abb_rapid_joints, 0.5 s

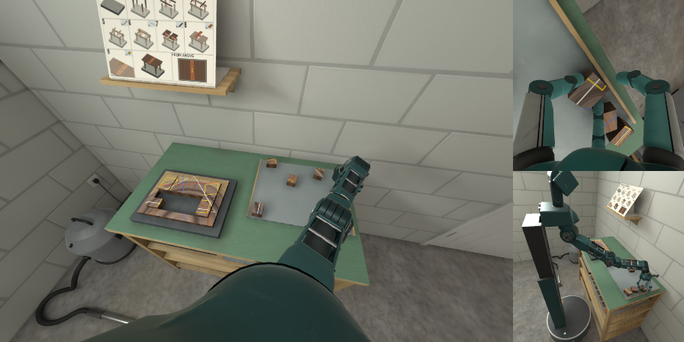R joints 27 54 38 17 -62 115, 641 -306 52, -1 -36 -93, -88 -44 18, 56, tips 0 -34 153, 34 20 152, -30 17 153. Torso joints 691. Base. Camera 106 15 733, 64 13 -76, 20 -98 0
MoveAbsJ [26.9,54.4,37.9,16.9,-62.3,114.6], vmax, fine, tool0;
g_MoveTo 55.8;
Set_thumb [0.0,-34.4,152.6];
Set_index [34.2,19.7,152.4];
Set_middle [-30.1,17.4,152.5];
Set_torso [690.6];
Set_base [0.0,0.0,0.0];

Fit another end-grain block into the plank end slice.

MoveAbsJ [26.9,54.4,37.9,16.9,-62.2,114.6], vmax, fine, tool0;
g_MoveTo 39.2;
Set_thumb [0.0,-27.8,151.1];
Set_index [34.4,20.1,152.5];
Set_middle [-23.1,13.1,151.5];
